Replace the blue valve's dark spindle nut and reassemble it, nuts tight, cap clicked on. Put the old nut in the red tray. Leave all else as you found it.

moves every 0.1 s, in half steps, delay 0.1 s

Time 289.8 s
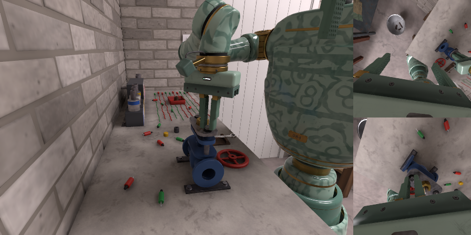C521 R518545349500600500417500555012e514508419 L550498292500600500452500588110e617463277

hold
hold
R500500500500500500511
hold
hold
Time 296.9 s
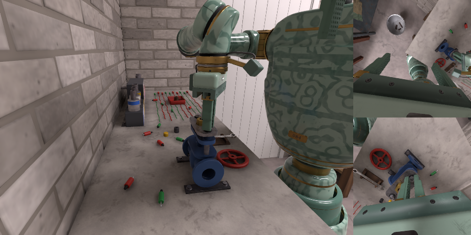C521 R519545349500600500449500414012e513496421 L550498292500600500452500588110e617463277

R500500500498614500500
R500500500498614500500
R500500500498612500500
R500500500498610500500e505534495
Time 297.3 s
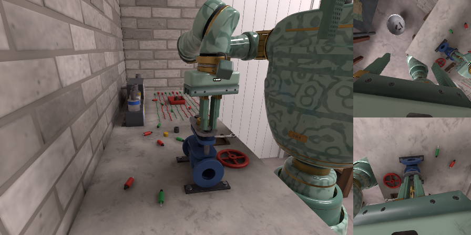C521 R519545349500600500400500492012e513503420 L550498292500600500452500588110e617463277

R500500500498602500500
R500500500498592500500e511546490
R500500500498562500500
R500500500498528500500
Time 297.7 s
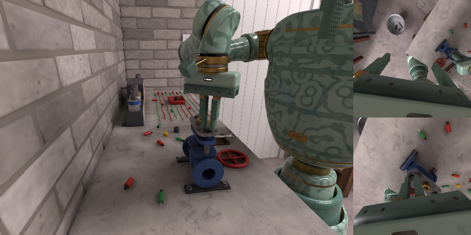C521 R519545349500600501416499555012e515509418 L550498292500600500452500588110e617463277

hold
hold
hold
R500500500498500500511
hold
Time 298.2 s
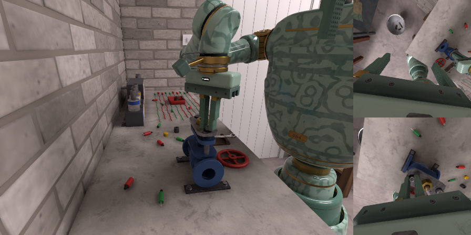C521 R519545350500600500424500565012e516512418 L550498292500600500452500588110e617463277

hold
R500500500500500500500
hold
hold
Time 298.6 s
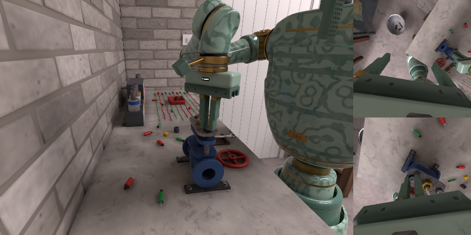C521 R518545350500600500424500565017e516512418 L550498292500600500452500588110e617463277

hold
hold
R502496502
R500486502
R500472502500498500500
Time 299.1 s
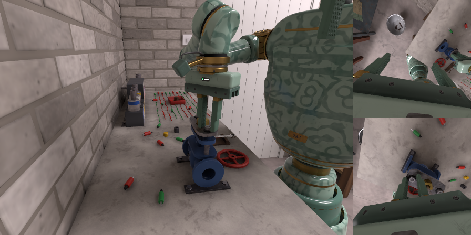C521 R518545349500600500424500565023e516512418 L550498292500600500452500588110e617463277

R503452506500490500500
R504440516500476500500e486440514
R509438535500454500500e481432535
R515448558500436500500e480446554
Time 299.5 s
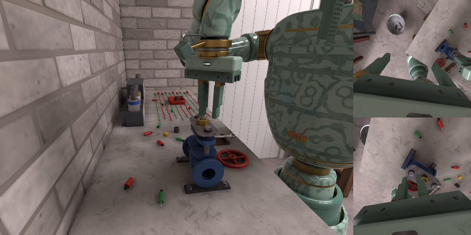C521 R519534352500600500416500554023e513500421 L550498292500600500452500588110e617463277

R518468580502422500500e479470574
R523488596502414500500
R523504600502410500500
R523516602502410500500
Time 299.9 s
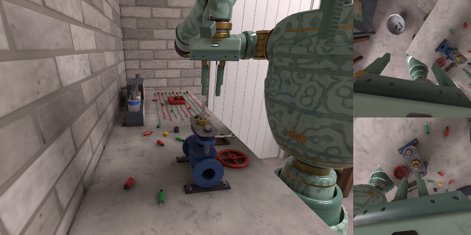C521 R523528369499600499400499497023e508495439 L550498292500600500452500588110e617463277

R525526599504410497500
R522538594504408497500
R519554586502408500500
R518568576502410500500
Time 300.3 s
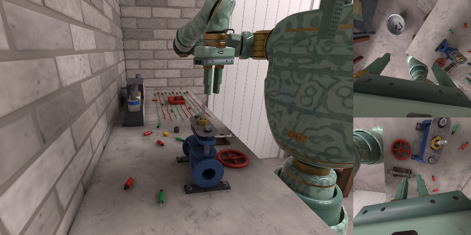C521 R527534388500600500419500441023e508496455 L550498292500600500452500588110e617463277

R516578562502410500500
R513586549500412498500
R509592535500420498500
R506592525500432500500
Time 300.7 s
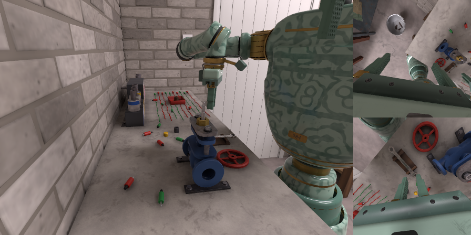C521 R530553402501600500481500402023e513504473 L550498292500600500452500588110e617463277

R504582514500452502500
R503566506500470500500
R502544502500486500500
R500526502
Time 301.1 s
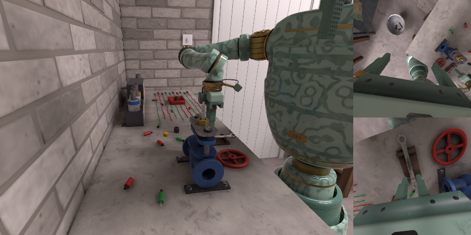C521 R531570405501600500514500401023e514510475 L550498292500600500452500588110e617463277

R500510500
hold
hold
hold
hold
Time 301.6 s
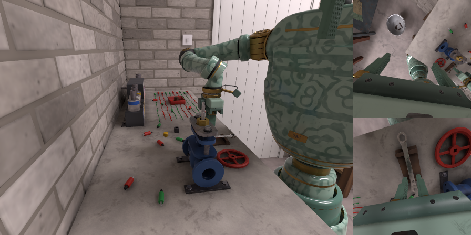C521 R531572405500600500514500401023e514511475 L550498292500600500452501588110e617463277

R500500502500500500511
hold
hold
R502498500
R502504500
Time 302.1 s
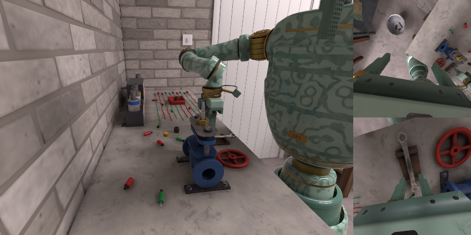C521 R531572405500600500514500401034e514511475 L550498292500600500452501588110e617463277

R503520504
R503534506
R501538504
R500532502
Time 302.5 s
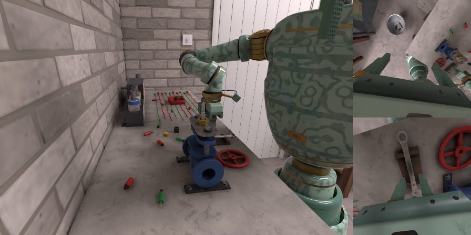C521 R531578406500600500514500401034e515514476 L550498292500600500452501588110e617463277

R500516500
R502504500500498500500
hold
hold
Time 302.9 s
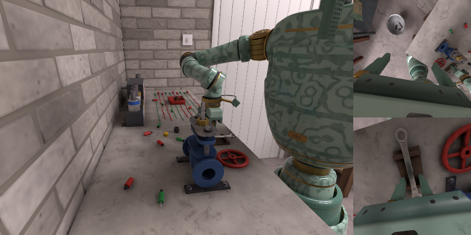C521 R531581406500600500515500401034e515515476 L550498292500600500452501588110e617463277

hold
R500498500500500500466
hold
hold
hold
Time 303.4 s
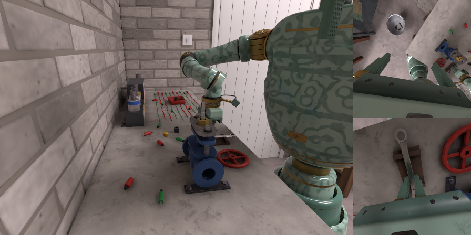C521 R531581406500600500515500401013e515515476 L550498292500600500452501588110e617463277

R500496502
R500490502
R502480500
R502466500500492500500
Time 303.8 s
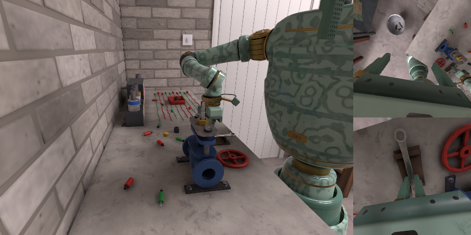C521 R531579406500600500515500401013e515514476 L550498292500600500452501588110e617463277

R500450500500480500500
R498428498500458500500
R495410497500434500500
R489398492500416500500
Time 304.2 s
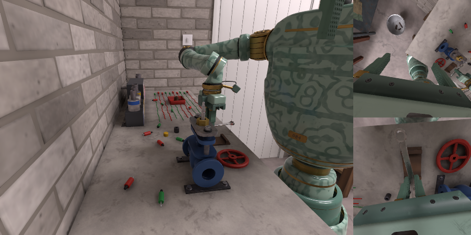C521 R531566406500600500538500407013e514508476 L550498292500600500452501588110e617463277

R481394485500406500500
R470398474502402500500
R458412462502404500500
R446436450500410500500
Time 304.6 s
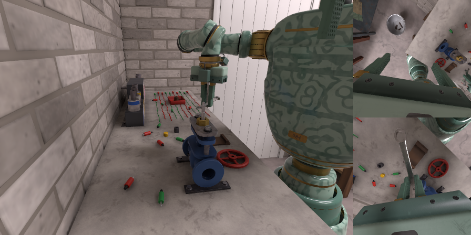C521 R525544401500600500589500454013e512493473 L550498292500600499452501588110e617463277

R440466448498422502500
R449498457498446502500
R465518471498468502500
R484528486
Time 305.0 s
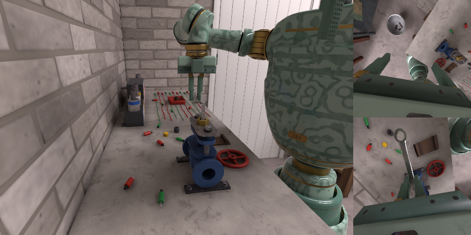C521 R514539391500600500600500502013e510485464 L550498292500600500452501588110e617463277

R497524496500496500500
R502512502500500500500
hold
R500500502
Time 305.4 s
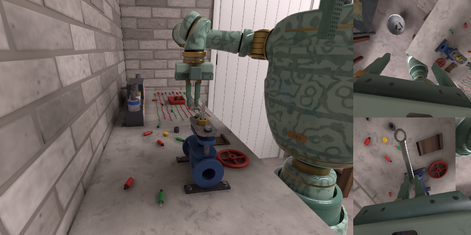C521 R513543390500600500600500505013e510487462 L550498292500600500452501588110e617463277

hold
hold
R498506500500496500500
R496510499500492500500
R499510496500494500500
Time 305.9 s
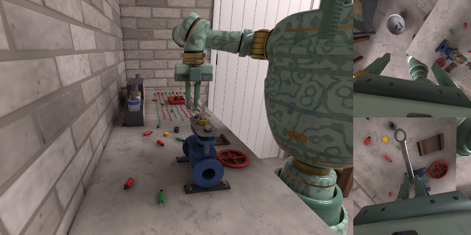C521 R512545390500600500600500507013e510488462 L550498292500600500452500588110e617463277

R503506493
R504502489
R504498489
R505498493
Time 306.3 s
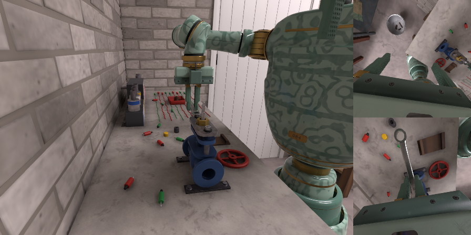C521 R513546388500600500600500509013e509489461 L550498292500600500452501588110e617463277

hold
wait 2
R500498500500498500500
hold
hold
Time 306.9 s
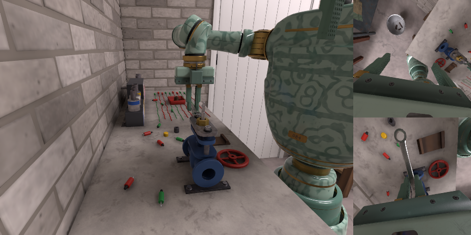C521 R513546387500600500600500510013e509488460 L550498292500600500452501588110e617463277

R503498493
R508498487500504500500
R515498490500520500500
R520498497500536500500
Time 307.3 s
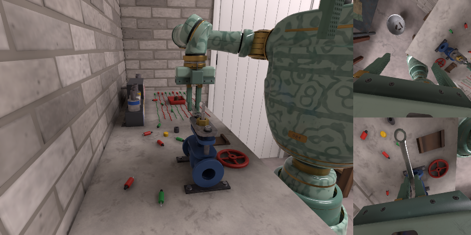C521 R513546386500600500600500509013e509488458 L550498292500600500452501588110e617463277

R522500497500542500500
R523500494500546500500
R523500492498546500500
R523500490498546500500
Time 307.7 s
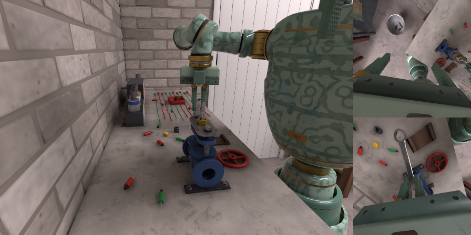C521 R518546386500600500597500475013e509491457 L550497292500600499452501588110e617463277

R523500488500546500500
R523500488500546500500
R520500487498548500500
R520500485498544500500
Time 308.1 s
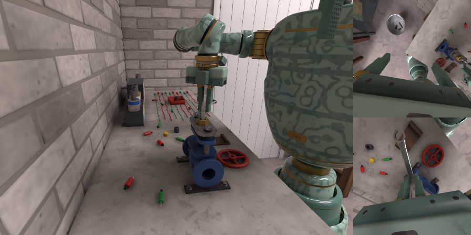C521 R522546384500600500586500449013e508492455 L550497292500600499452501588110e617463277

R512500488500528500500
hold
R503500495498506500500
hold
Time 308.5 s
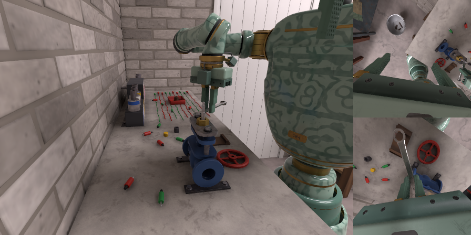C521 R524546383500600501574500433013e508493452 L550497292500600499452501588110e617463277

hold
R508500489500524500500
R515500481500546500500
R516500475498554500500
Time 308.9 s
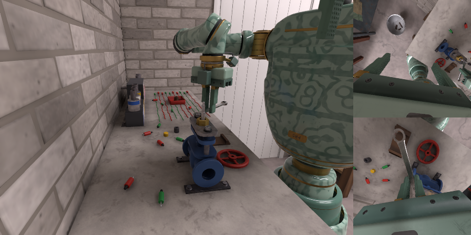C521 R525546382500600501567501425013e508494450 L550497292500600499452501588110e617463277

R514500474498554500500
R512500474498554500500
R510502472498556500500
R508502471496556501500
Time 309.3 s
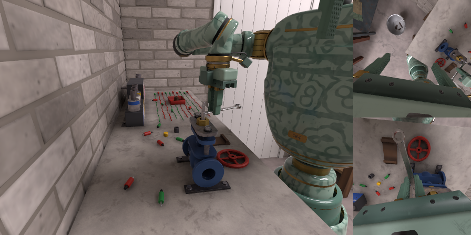C521 R528546378500600501540501408013e508496446 L550497292500600499452501588110e617463277

R505502469496556501500
R503502467496558501500
R499502470498556500500
R499502478498538500500
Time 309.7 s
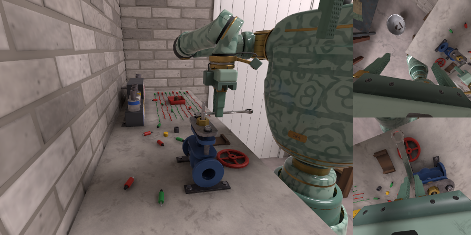C521 R530546373500600501503501400013e508499441 L550497292500600499452501588110e617463277

R498502486
hold
hold
hold
R498502498498494500500
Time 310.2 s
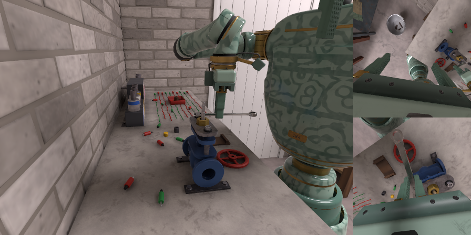C521 R530546371500600501490501400013e509500439 L550497292500600499452501588110e617463277

R499502504498484500500
R505502505498488500500
R511500504
R519496505
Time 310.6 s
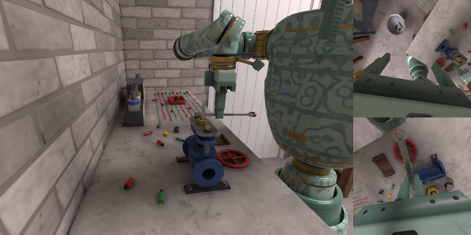C521 R530546372500600500498500400013e508500440 L550498292500600500452500588110e617463277

R521494507500498500500
R515486504
R506476501
R501458496500504500500
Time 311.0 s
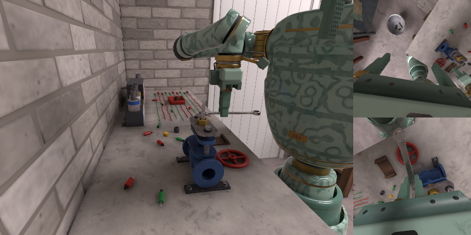C521 R533544373500600500499500400013e508499440 L550498292500600500452500588110e617463277

R502442486500510500500
R504440463500518500500
R507450438500526500500
R508468418500534500500
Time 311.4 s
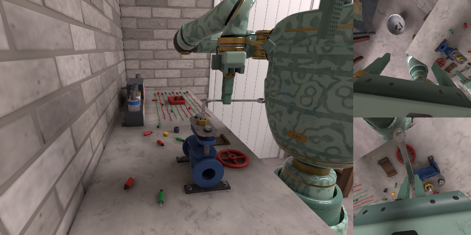C521 R534532367500600500489500401013e510491431 L550497292500600499452501588110e617463277

R508488406500536500500
R507512412498534500500
R507532424498530502500
R503550451498520502500
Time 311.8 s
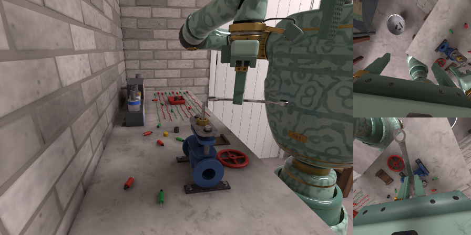C521 R535531350501600501467501406013e514490417 L550498292500600500452501588110e617463277

R502556473498510500500
R501546492498504500500
R500530500498502500500
R500514502
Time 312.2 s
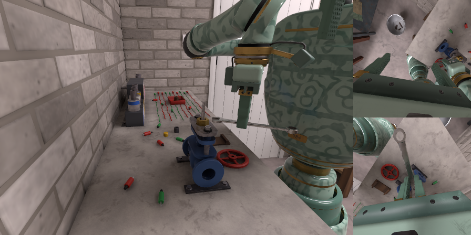C521 R536542343500600500457500410013e517498412 L550498292500600500452501588110e617463277

hold
hold
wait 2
R502506500500498500500
R502512500
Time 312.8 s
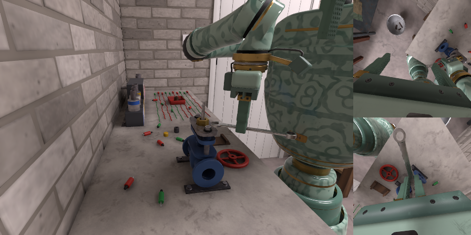C521 R536543343500600500457500410013e517498412 L550498292500600500452500588110e617463277

R498510502500498500500
R492506503
R490502503
R488500502
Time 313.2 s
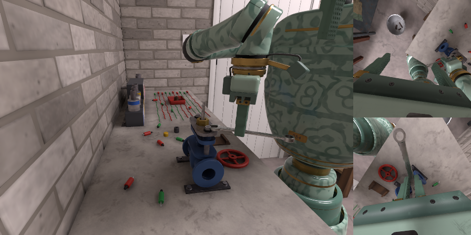C521 R535546343501600500458500409013e517500412 L550498292500600500452500588110e617463277

R492498501
hold
R500498500
hold
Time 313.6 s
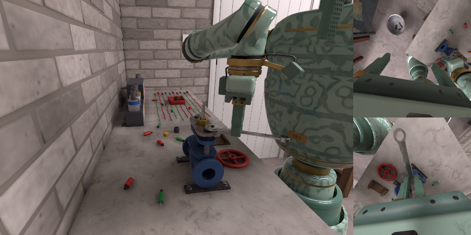C521 R534546343500600500458500409013e516500413 L550498292500600500452500588110e617463277

hold
R492498503
R486498502500502500500
R481500495500520502500
R484500486498536502500
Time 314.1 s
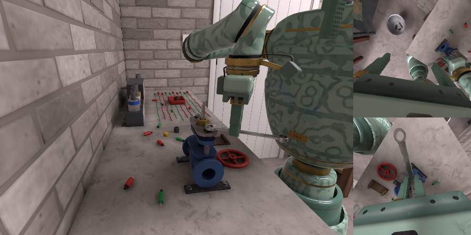C521 R532546343500600500455500410013e516500413 L550497292500600500452500588110e617463277

R487500484498544502500
R485498484498544500500
R483498484498546500500e508514487 L500498502
R481498485498548500500
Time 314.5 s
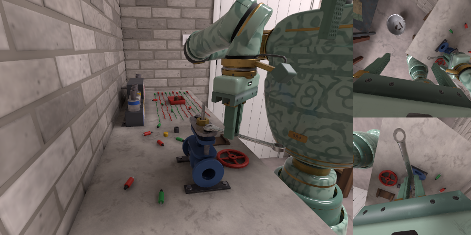C521 R529546339500600501427501431013e518501410 L550498292500600500452500588110e617463277

R480498487498548500500
R480498489498548500500e503494493
R478498489498548502500
R478498491498546502500
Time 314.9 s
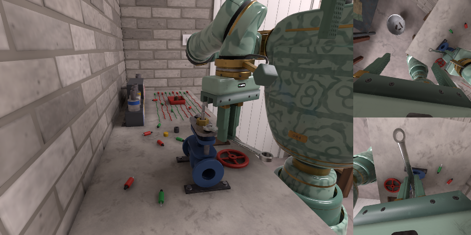C521 R525546337501600500409501459013e519501408 L550497292500600500452501588110e617463277

R485498496498530502500
hold
R496498501
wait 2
R486498498500526500500
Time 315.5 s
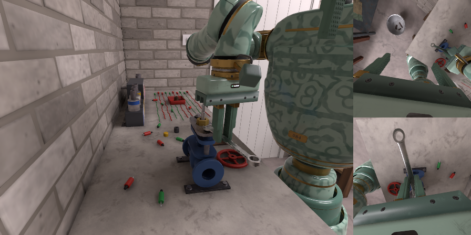C521 R524546336500600500405500469013e520502407 L550497292500600500452500588110e617463277

R475498498500548500500e501494496
R471498498500554500500e500492500
R472498500498554502500
R472498502498556502500
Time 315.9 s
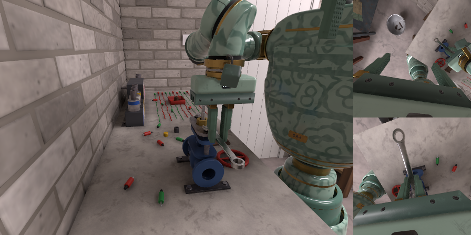C521 R521546335501600500400501493013e520501407 L550497292500600500452500588110e617463277

R470496504500558502500
R471496508500558500500
R471496510500558502500
R472496514500560502500
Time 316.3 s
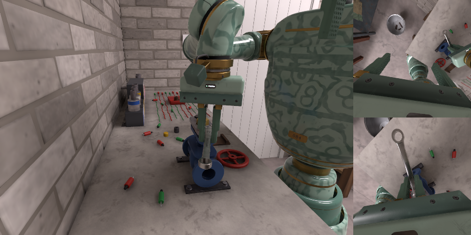C521 R516546335501600500404501529013e520502407 L550498292500600500452500588110e617463277

R472496514500558502500
R480496513500540502500
hold
hold
